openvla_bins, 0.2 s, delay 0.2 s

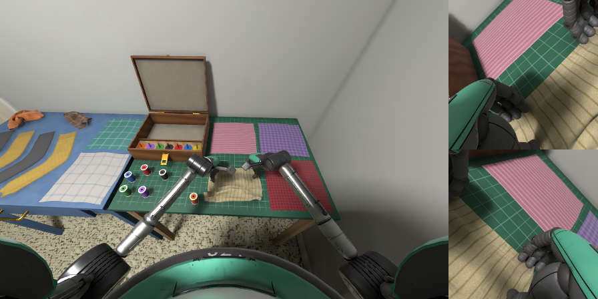R 128 102 693, -4 70 71, -24 -69 68, 41, tips 15 19 124, 21 76 125, 4 74 125, -13 75 122, -28 76 109. L -43 115 682, 1 70 71, -18 70 -69, 39, tips 15 -19 125, 21 -74 126, 4 -73 125, -12 -75 122, -28 -77 109. Base. Head 0 48. Camera 612, 0 -65 -76

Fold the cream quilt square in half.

129 124 131 128 128 128 114 128 128 128 128 128 128 128 128 128 128 128 128 128 128 128 129 123 132 128 129 129 120 128 128 128 128 128 128 128 128 128 128 128 128 128 128 128 128 128 128 128 128
